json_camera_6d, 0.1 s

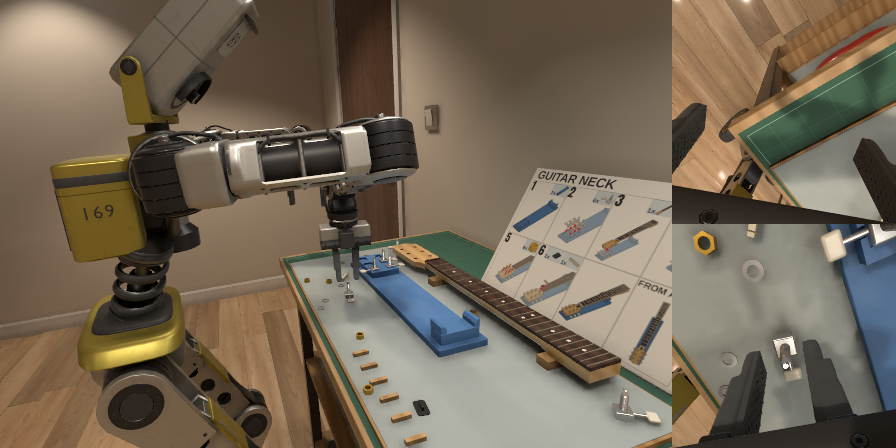R 26 117 883, 8 97 25, 99 -10 9, 29. L -91 -72 1229, 7 96 25, 87 6 -48, 110. Base. Camera 402, -8 -96 -26
{"right": {"position": [0.026, 0.117, 0.883], "rotation": [-0.110, -0.239, 0.965, 0.991, -0.103, 0.087], "gripper": 0.029}, "left": {"position": [-0.091, -0.072, 1.229], "rotation": [0.481, -0.256, 0.838, 0.873, 0.058, -0.484], "gripper": 0.110}, "base": [0.000, 0.000, 0.000]}

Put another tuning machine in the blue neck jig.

{"right": {"position": [0.028, 0.138, 0.883], "rotation": [-0.119, -0.245, 0.962, 0.990, -0.100, 0.097], "gripper": 0.029}, "left": {"position": [-0.091, -0.072, 1.229], "rotation": [0.481, -0.256, 0.838, 0.873, 0.059, -0.484], "gripper": 0.110}, "base": [0.000, 0.000, 0.000]}
